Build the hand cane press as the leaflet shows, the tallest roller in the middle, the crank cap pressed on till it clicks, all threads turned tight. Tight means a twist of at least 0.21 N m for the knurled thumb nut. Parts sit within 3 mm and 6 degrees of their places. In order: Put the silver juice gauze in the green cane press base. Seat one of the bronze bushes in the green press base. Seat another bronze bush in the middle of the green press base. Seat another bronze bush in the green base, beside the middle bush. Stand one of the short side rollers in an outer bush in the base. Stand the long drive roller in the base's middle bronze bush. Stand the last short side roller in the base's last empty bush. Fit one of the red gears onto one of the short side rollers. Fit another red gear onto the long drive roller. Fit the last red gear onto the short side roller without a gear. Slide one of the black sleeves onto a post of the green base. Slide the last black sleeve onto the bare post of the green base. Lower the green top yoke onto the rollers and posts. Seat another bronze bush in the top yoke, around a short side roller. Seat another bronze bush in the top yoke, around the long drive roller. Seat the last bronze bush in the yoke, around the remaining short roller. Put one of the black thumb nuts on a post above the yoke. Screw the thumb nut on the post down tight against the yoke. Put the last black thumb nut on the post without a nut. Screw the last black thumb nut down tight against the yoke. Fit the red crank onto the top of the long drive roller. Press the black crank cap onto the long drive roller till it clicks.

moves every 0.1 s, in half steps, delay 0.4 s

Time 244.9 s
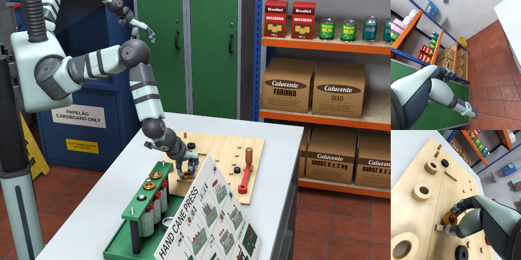C528 R483744638500600500569500572029t512518604i520559605m505559605r492534551e448640640 L437690812499600500407500464080t513510603i518411604m503411605r489410602e351628822

R497392502i499491498m501491497r500501498
R496388501
R492390496498502501500
R487392493498504501500
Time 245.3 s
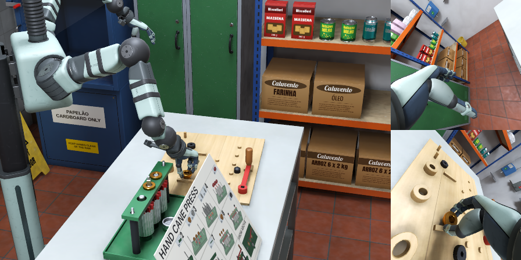C528 R483740638500600500569500572029t512518605i520559605m504559605r492534549e446637641 L437690812499600500407499464080t513510603i518411604m503411605r489410602e351628822

R475394484500510500500r500501499
R461402469500516500500
R443420453500526500500
R431436440500532500500e445460507
